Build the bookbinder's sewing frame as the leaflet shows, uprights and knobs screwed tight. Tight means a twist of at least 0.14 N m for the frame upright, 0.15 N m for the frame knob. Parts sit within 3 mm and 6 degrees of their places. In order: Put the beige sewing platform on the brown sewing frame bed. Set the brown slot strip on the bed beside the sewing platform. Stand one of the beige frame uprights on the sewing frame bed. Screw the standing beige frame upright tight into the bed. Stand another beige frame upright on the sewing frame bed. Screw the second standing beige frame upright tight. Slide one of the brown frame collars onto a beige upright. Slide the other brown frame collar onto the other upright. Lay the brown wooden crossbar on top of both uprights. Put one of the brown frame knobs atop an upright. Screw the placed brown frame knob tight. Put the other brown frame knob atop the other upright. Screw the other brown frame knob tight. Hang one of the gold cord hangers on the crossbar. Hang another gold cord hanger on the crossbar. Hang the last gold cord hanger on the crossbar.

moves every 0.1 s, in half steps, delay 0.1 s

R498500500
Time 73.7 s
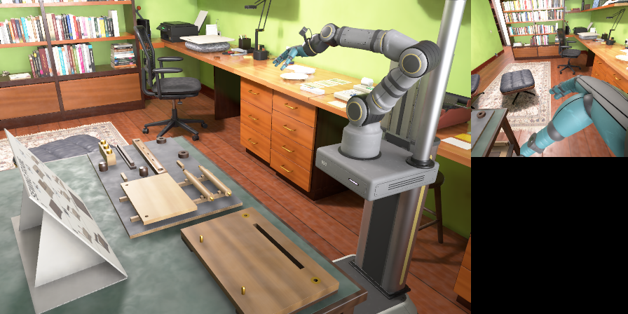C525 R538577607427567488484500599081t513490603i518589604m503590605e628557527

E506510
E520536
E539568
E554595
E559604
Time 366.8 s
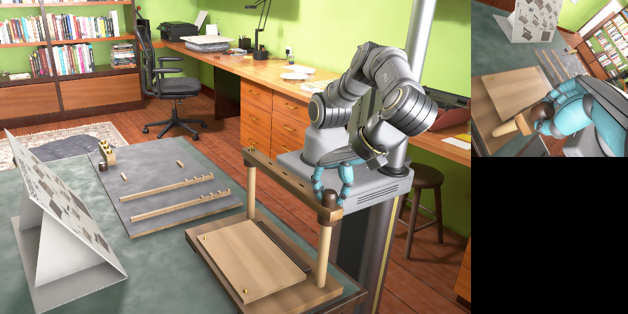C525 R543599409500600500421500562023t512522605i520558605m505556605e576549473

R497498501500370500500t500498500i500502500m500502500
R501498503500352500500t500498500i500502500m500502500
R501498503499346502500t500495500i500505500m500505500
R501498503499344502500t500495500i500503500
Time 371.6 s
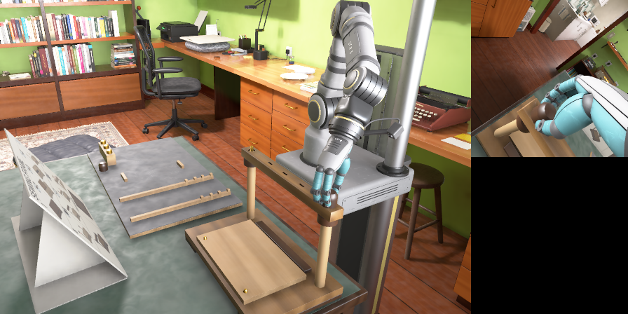C525 R543599409502600499419501441021t510523604i520556605m506557604e571529502

R496496498501584503500
R496496498501558503500
Rt509520494i498490497
hold
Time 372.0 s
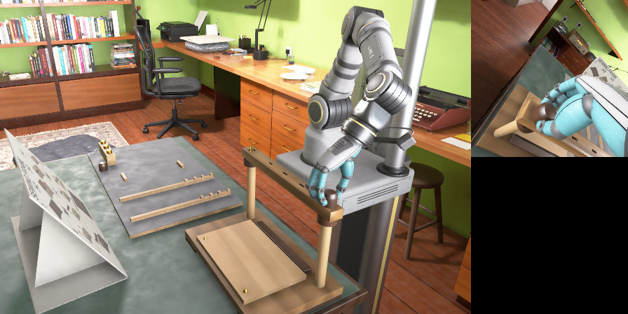C525 R543599409501600499404501472021t509523604i520556605m505557604e574532496

hold
hold
R496498500502520501500
R496498500500540500500t511519493
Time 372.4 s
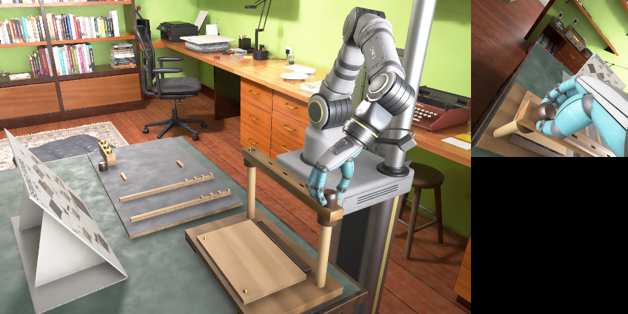C525 R543599409501600499403500476021t509523604i520556605m505556604e575533494

R496498500500558500500
R496496500502566501500
R496496500502568501500
R496496500502564501500
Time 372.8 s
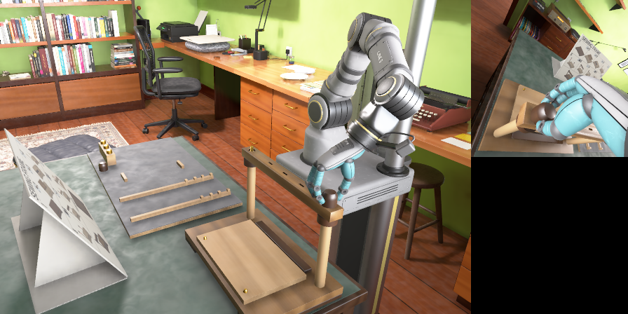C525 R543599409501600499400501502021t509523604i520556605m505556604e577535489

R497498501502548501500t512520493
hold
hold
Rt514520494i498489497
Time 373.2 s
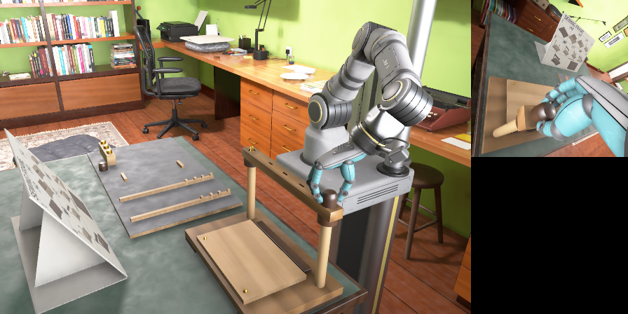C525 R543599409500600499403501525021t508523603i520556605m505556604e579540483

hold
hold
R496496500500528500500
R496498500500548500500
R497498501500550500500
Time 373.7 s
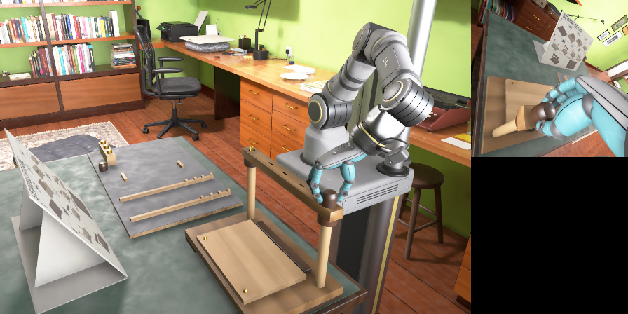C525 R543599409500600500405500531021t508523604i520556605m505556604e579542480

Rt514518494m500496499
Rt508513495i498490497
Rt507511496i498490497m500502501
Rt506509497i498491497
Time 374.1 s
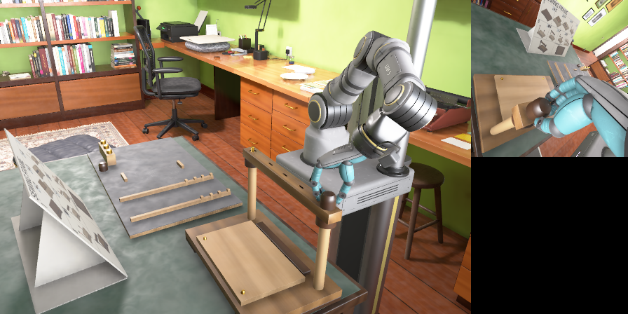C525 R543599409500600499412500547017t514525604i519558605m505550603e579545477

Ri499490497
Rt504508498i499493498
R496496500t502503500i500498500
R496494500t500499500i500501500
R496494500i500502500m500501500
R496490500t501499500i500502500m500502500
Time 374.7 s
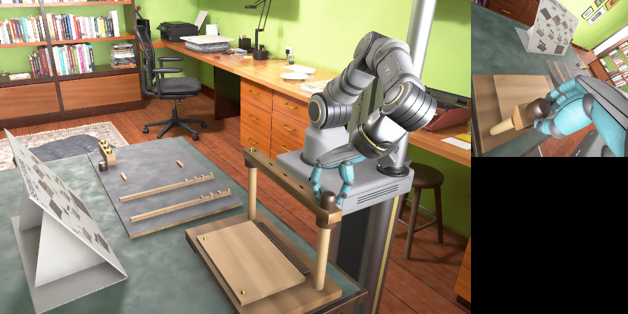C525 R543599409500600499412500548020t513523604i519559605m505552603e579545477

R496470500t501498500i500503500m500503500
R497446501t501494500i500505500m500507501
R497430501t501489500i500509500m500512502
R498428504t500490500i501506500m500511502
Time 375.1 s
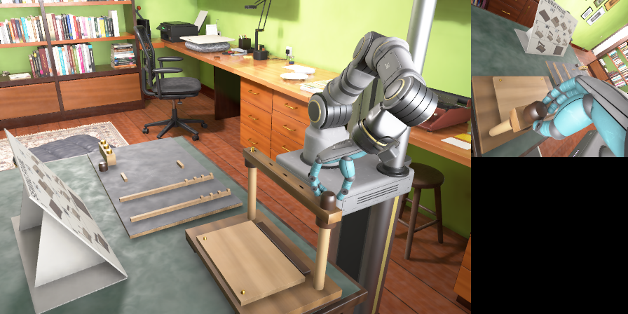C525 R543594409500600500412500548029t513518604i519563605m505557604e578545477

R498446504t499494500m501508501
Rt499498500
R497486501
Rm500501500
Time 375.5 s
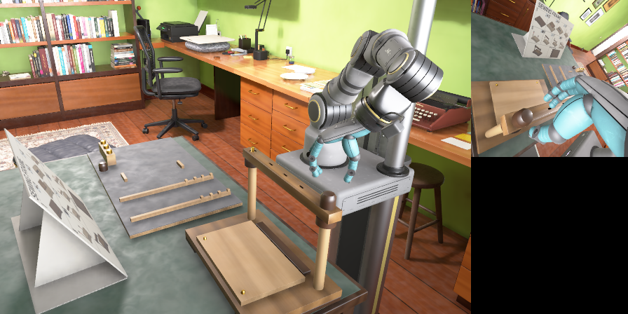C525 R543586409500600500412500548044t513510604i520568605m505567605e577544477

hold
hold
hold
B500493500
B500481500
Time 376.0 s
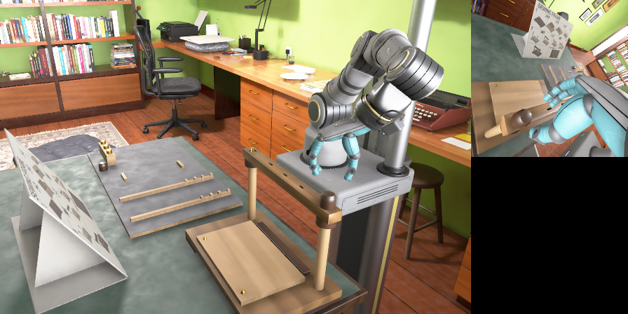C525 R543586409500600500412500548045t513510604i520568605m505567605e577545478

B500466500
B499454500
B499444500
B499437500
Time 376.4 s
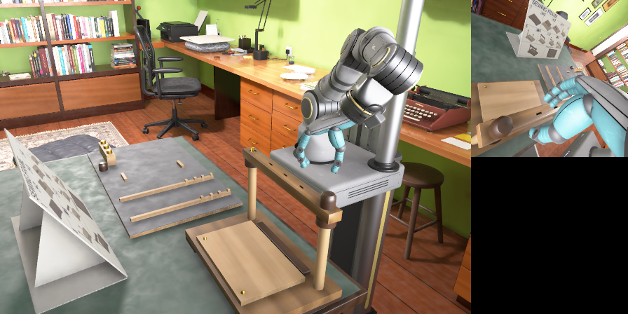C525 R537586419500600500412500548045t513510604i520568605m505567605e571544488

B500433500
B500432500
B499436500
B499443500
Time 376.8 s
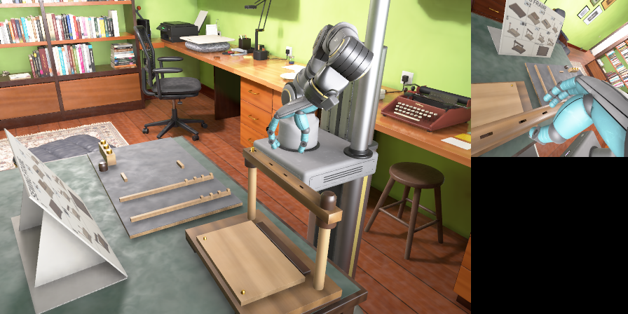C525 R524586442500600500412500548045t513510604i520568605m505567605e559544510

B499453500
B500464500
B500478500
hold
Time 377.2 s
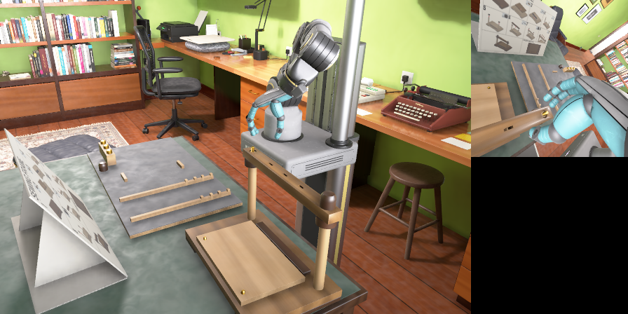C525 R514586461500600500412500548045t513510604i520568605m505567605e548545529

hold
hold
hold
hold
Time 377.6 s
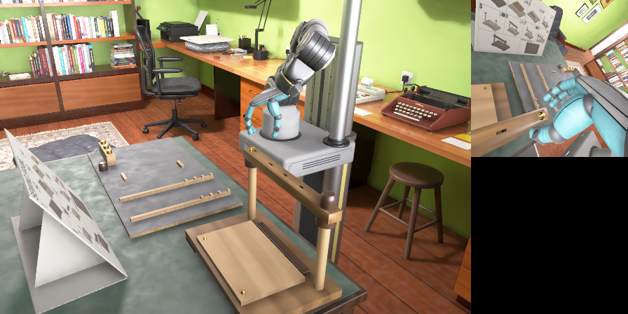C525 R514586461500600500412500548045t513510604i520568605m505567605e548545529

R471502520500498500500
R445504537500496500500
R407510564500492500500
R381512583500490500500
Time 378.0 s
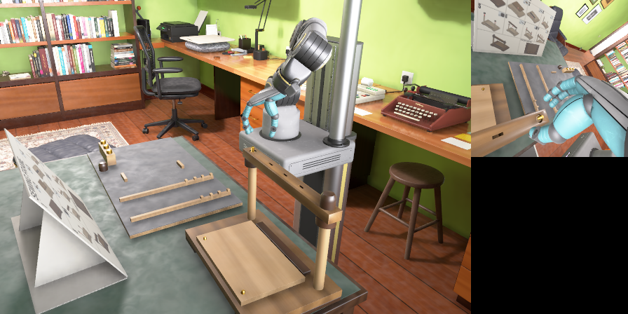C525 R510586464500600500412500547045t513510604i520568605m505567605e547541533

R364518596500486500500
R356520601500486500500
R352522603500482500500
R352524603500482500500
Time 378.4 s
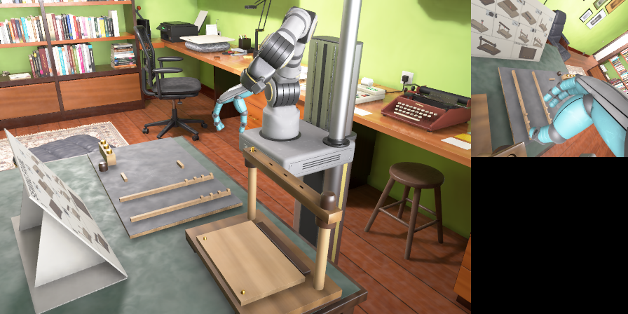C525 R490589478500600500409500541045t513510604i520568605m505567605e541533545

R352524603500480500500
R354526604500480500500
R354528604500478500500
R354530604499478502500
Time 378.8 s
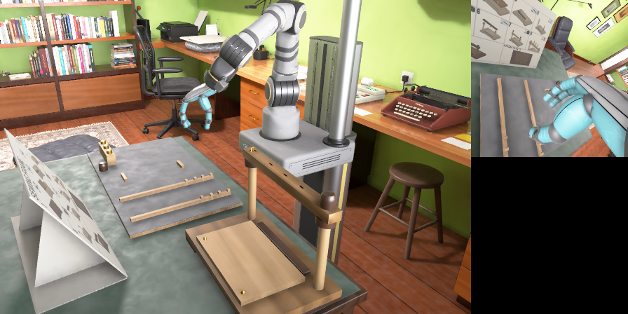C525 R470592492501600500405501532045t513510604i520568605m505567605e536530551

R353532602499478502500
R353534602499478502500
R353538602499476502500
R353540602501476503500
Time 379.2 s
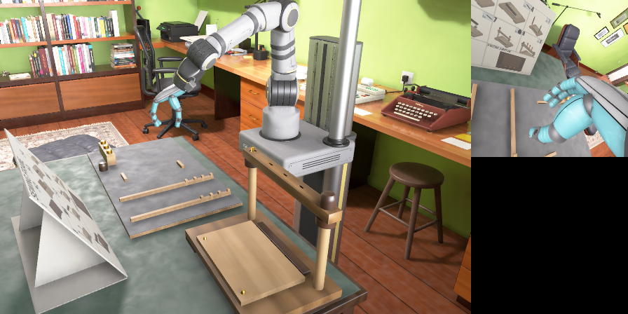C525 R445598509501600500402501519045t513510604i520568605m505567605e529530554

R353542602501478503500
R353546602501478503500
R354552600499478502500
R356558601499478502500
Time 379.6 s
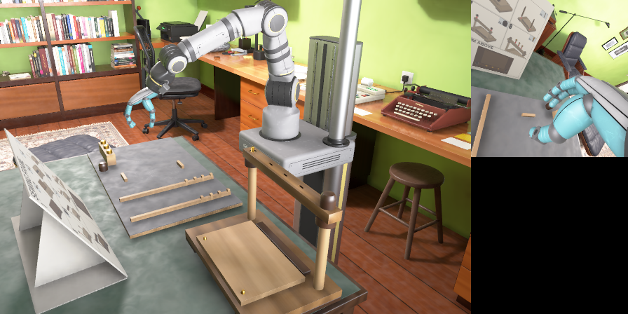C525 R426604523501600500400501509045t513510604i520568605m505567605e521532551

R359564598499480502500
R362572595499482502500
R367584590497482501500
R375598585497484501500
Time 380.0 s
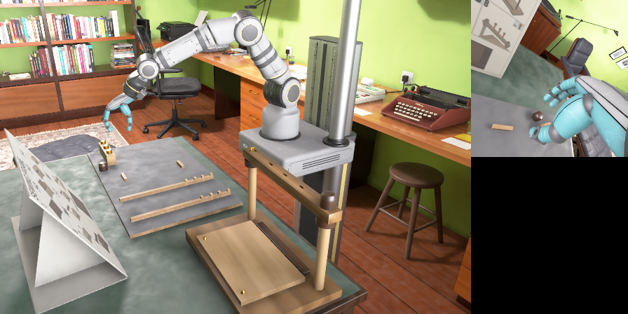C525 R402615539501600501400501496045t513510604i520568605m505567605e498543555

R391616575497484501500
R412630562497486501500
R441626540
R469610521
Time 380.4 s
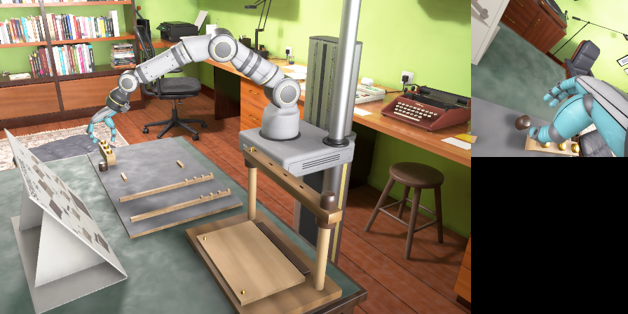C525 R385632551501600501401501488045t513510604i520568605m505567605e482558563

R487574505
R497542501
hold
hold
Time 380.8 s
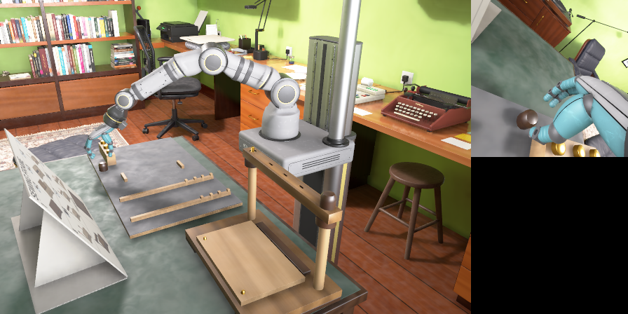C525 R383643553501600500401501487045t513510604i520568605m505567605e479563564

hold
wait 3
R501500498
hold
hold
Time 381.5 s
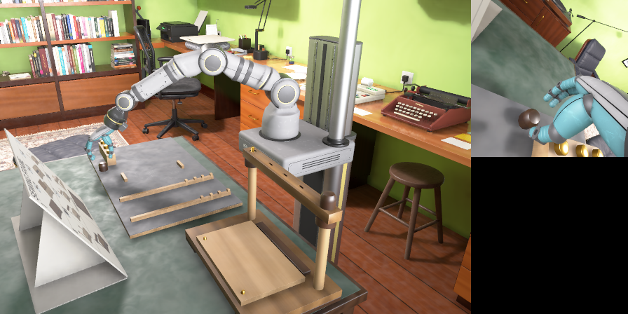C525 R383644553500600500401500487045t513510604i520568605m505567605e479564564

R502518496499498502500
R504534495t500503500i500497500m500498500
R504550495t500509500i500492500m500492500
R503550497t500512500i500488500m500488500
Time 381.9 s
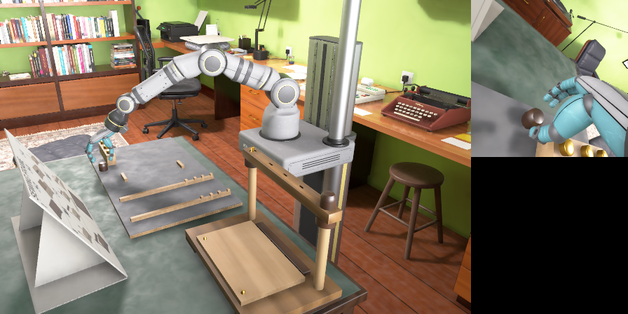C525 R383648552500600500401500486039t513513604i520565605m505565605e479565564

R503538499t500501500i500499500m500499500
Rt500506499i499497499m500498499
Rt501512497i499495498m500495498
Rt501517496i499491498m500491498
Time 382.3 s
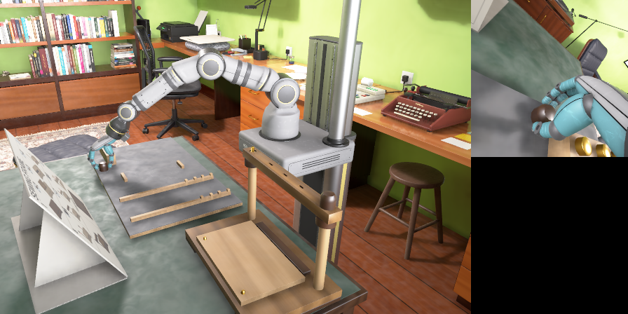C525 R384653552500600500401500486025t513522604i519558605m505559604e478567564

hold
hold
Rt501513497i499494499m499493498
Rm499492498
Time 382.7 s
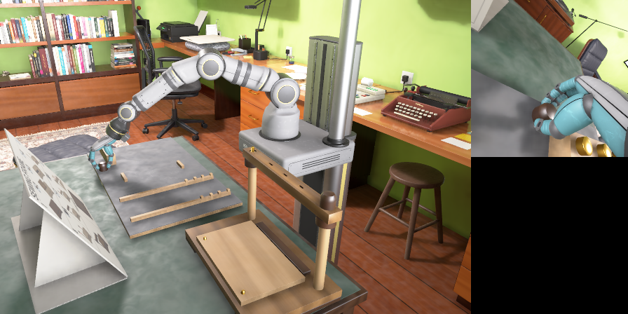C525 R384653552500600500401500486022t513523604i520557605m505558605e478567564

R500494500i499493499
R500474500
R501446498502498501500
R509412495502490501500
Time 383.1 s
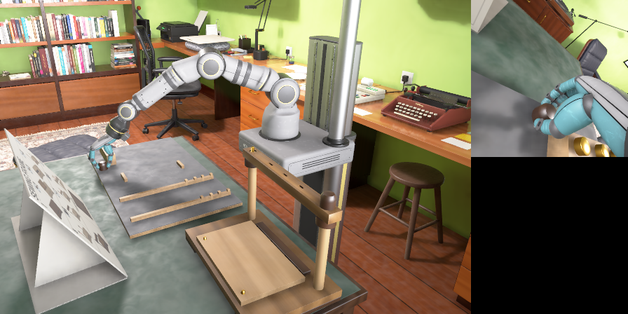C525 R384650552500600500401500486022t513523604i519556605m505558605e478566564

R518386488500478500500
R541370476500462500500
R564366463500448500500
R589374445501434498500
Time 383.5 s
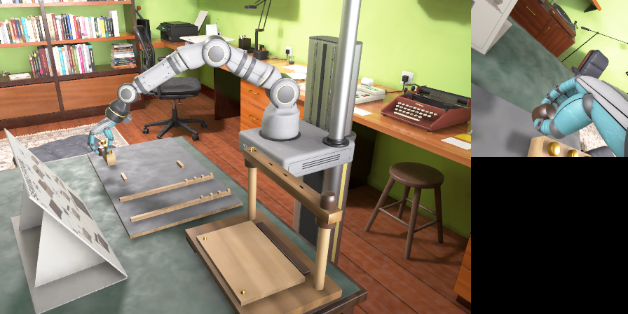C525 R387635550499600500403499474022t513523604i519556605m505558605e482558566

R606384433501424498500
R618398425501414498500e568430539
R624408421501408498500
R630416417501402498500
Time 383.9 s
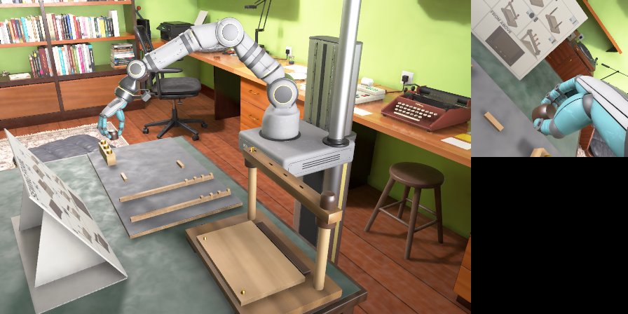C525 R405615538499600501424500435022t513523604i519556605m505558605e495542574

R634424414501396498500
R638432414499392497500
R639438412499390497500t500513496
R641442413499388497500
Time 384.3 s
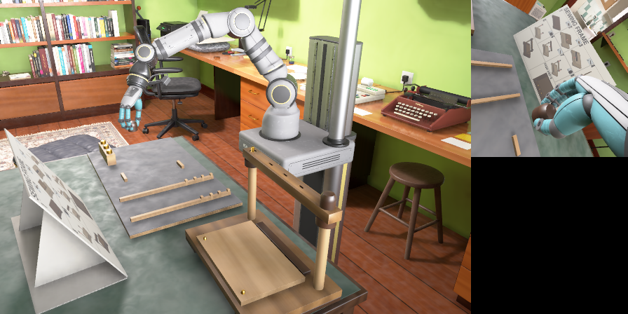C525 R425604525499600501470500405022t513523604i519556605m505558605e502537576

R641444411499386497500
R642450409499386497500
R642452409499386497500
R644456410501388498500
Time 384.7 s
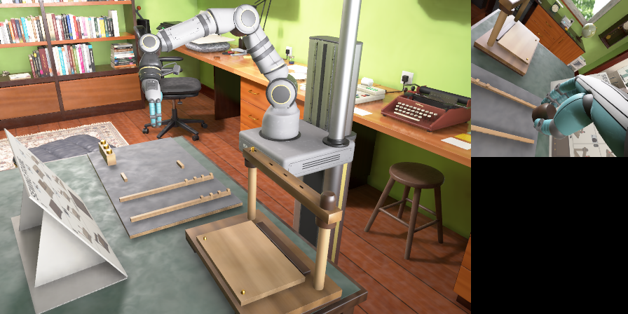C525 R447596512499600500528500404021t513523604i519556605m505558605e504536574

R644460410501388498500
R644464410501392498500
R647468409502396496500
R647472409501400498500
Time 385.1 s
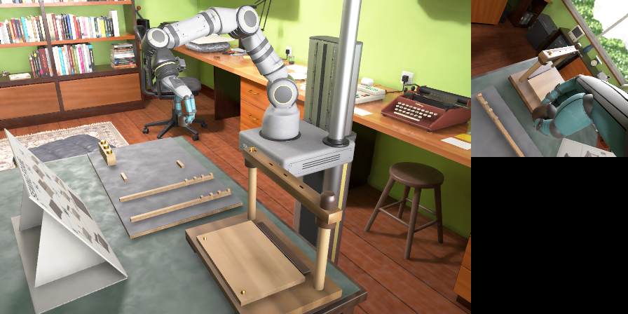C525 R469591498499600500576501435021t513523604i519556605m505558605e502537567

R647476409501406498500
R647480409501412498500
R646488411501420498500
R641502413501430498500
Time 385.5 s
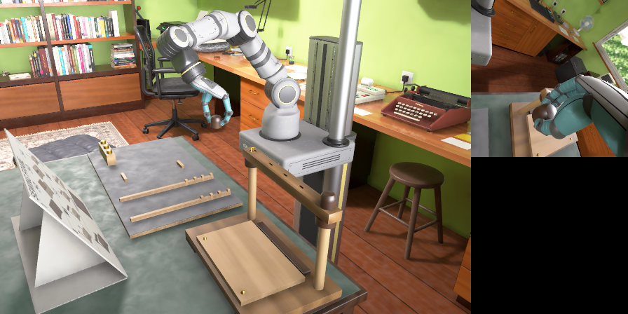C525 R488588485499600501596501473021t513523604i519556605m505558605e501540559

R631516420498440499500
R597534442498458499500
R559546465498474499500
R527540483
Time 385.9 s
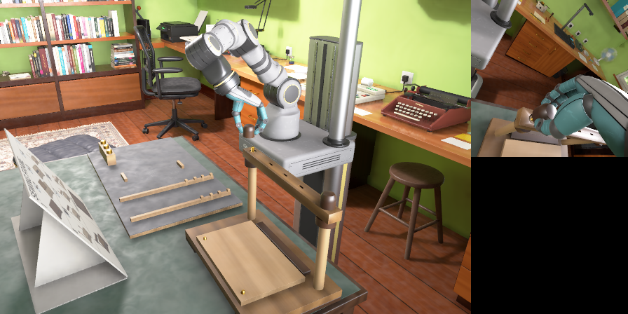C525 R508591473499600500600501505021t513523604i519556605m505558605e502546544

R509526495500494500500
hold
Rt499513497m501492497
hold
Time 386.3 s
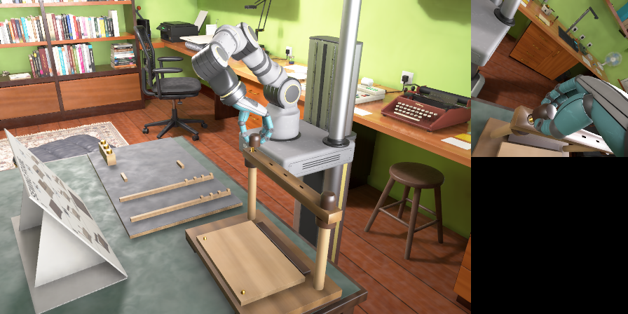C525 R510595472499600501600501508021t512523604i519556605m505558605e501547543

hold
hold
hold
R498498504
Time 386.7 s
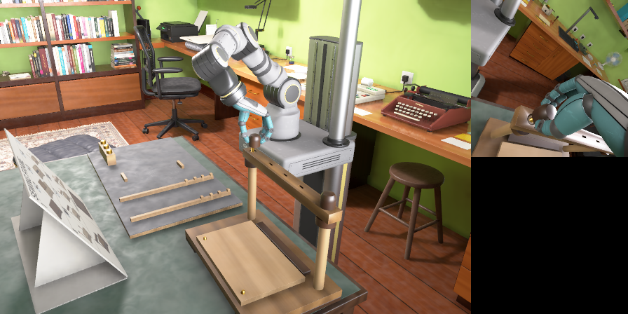C525 R510595472499600501600501508022t511522604i519555605m506558605e501547543

Rt502514496i500495498
hold
hold
hold
R494498504
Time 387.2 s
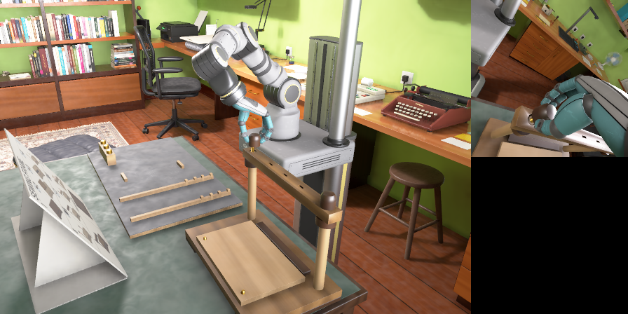C525 R510595472499600501600501508021t512523604i520556604m506558605e501547543

R490500507499500502500
hold
hold
R498502504
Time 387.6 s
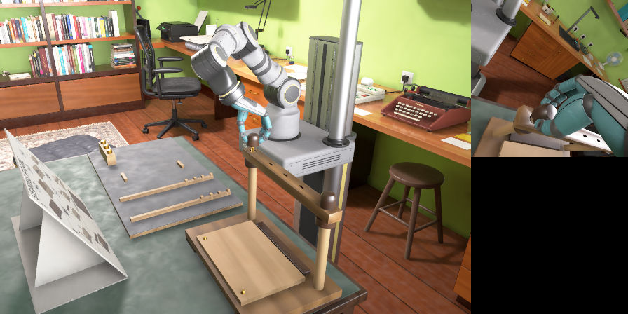C525 R509595473499600500600501508021t512523604i520556604m506558605e501546543

R499504502t503514496
R499508502
R497510501
R497512501
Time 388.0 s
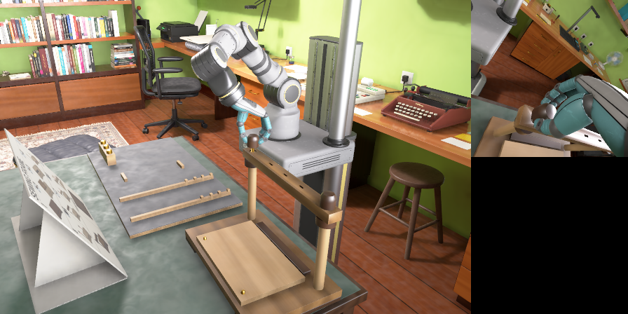C525 R509596473499600500600501508021t514523604i520556605m506557605e501547543

R497512501
hold
hold
hold
